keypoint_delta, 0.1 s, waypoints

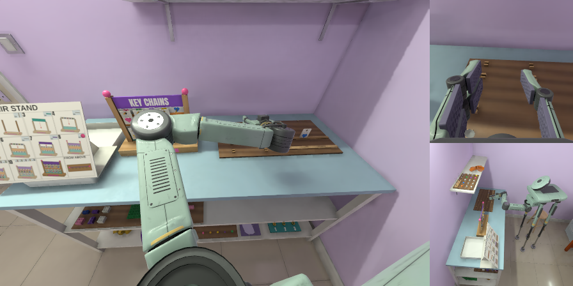R 170 362 562, -11 34 93, 99 0 11, 53. Base. Head -21 42. Camera 551, 0 66 75, 100 0 0

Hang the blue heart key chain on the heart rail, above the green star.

R619510520502500501502500499 B500500500 E501500
